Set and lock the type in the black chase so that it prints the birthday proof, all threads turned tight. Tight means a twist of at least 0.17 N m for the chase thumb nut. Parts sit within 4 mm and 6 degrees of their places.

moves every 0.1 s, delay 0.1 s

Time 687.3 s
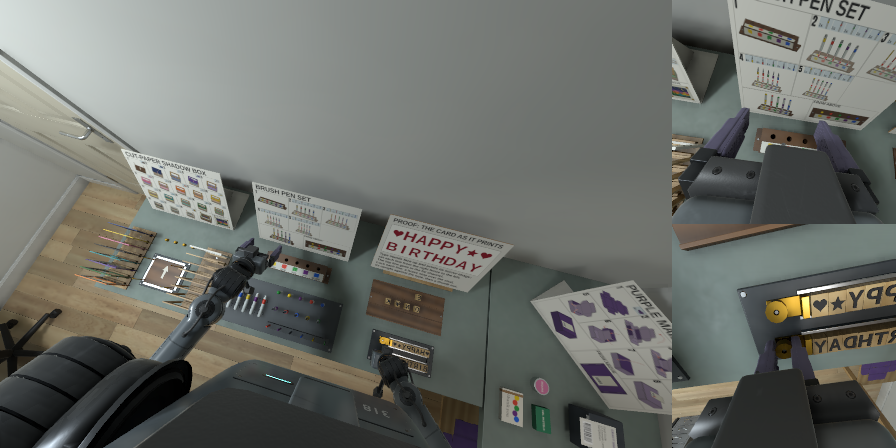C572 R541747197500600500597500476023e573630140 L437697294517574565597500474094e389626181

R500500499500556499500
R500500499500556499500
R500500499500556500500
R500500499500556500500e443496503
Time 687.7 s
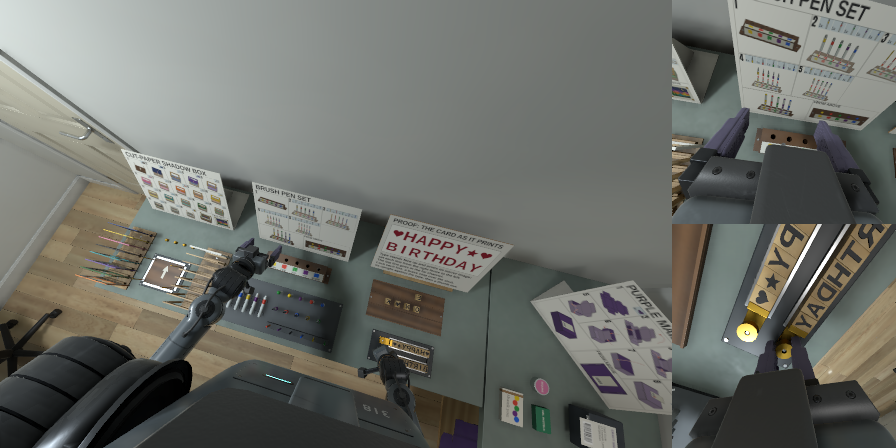C572 R541747197500600500534500406023e550628133 L437697294517574565597500474094e389626181

R500500499500557500500
R499500498500555500500e448496514
R499500498499550500500e471497510
R499500498499542500510e493499503
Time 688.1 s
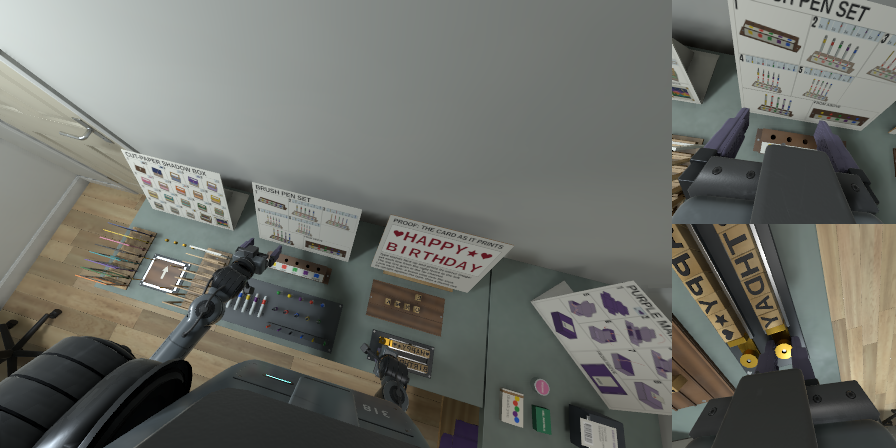C572 R542747197500600501451500413023e525626137 L437696294517574565597500474094e389626181

R499500498499525500507e501500500
hold
hold
hold
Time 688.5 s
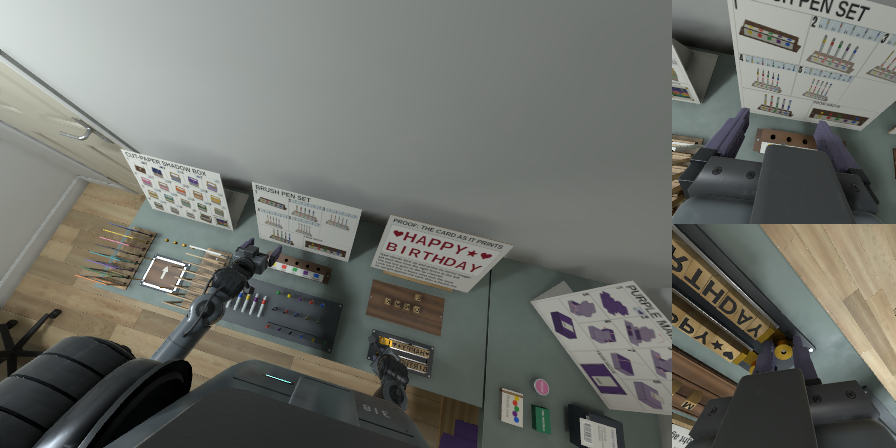C572 R541748196500600500426500432032e523626138 L437697294517574565597500474094e389627181

hold
R499498502500496500500
R501493501500482500500
R501488501500465500500
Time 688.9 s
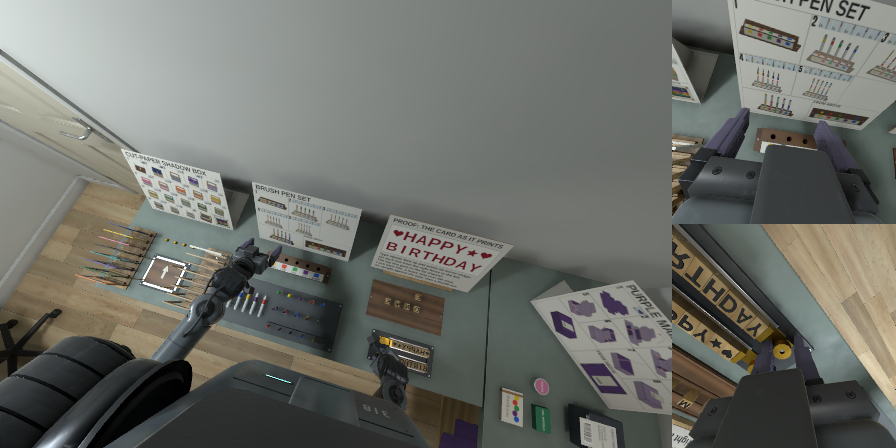C572 R541747197500600500431500428030e524626137 L437697294517574565597500474094e389626181

R501491500500452500500e550500483
R500497500500446500503e559503490
R500500501500444501500
R500500501500444501500
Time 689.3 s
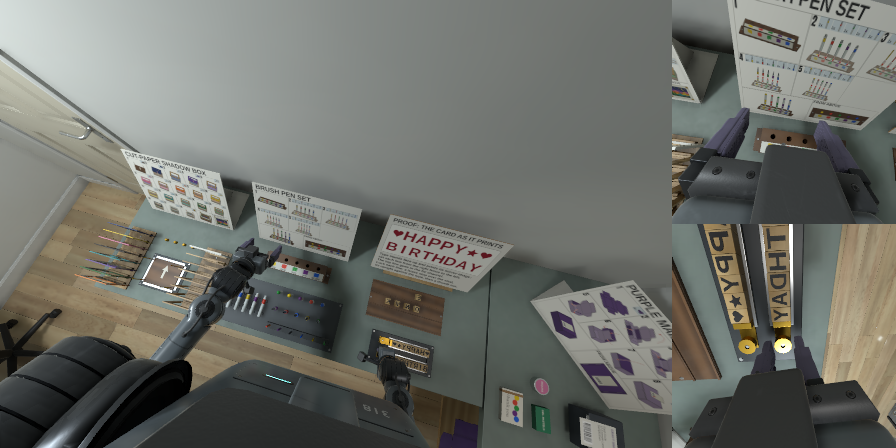C572 R541744197501600500488500401030e544626131 L437697294517574565597500474094e389626181

R500500500500444501500e559504510
R500500500500444501500
R500500501500444500500
R500500501500444500500
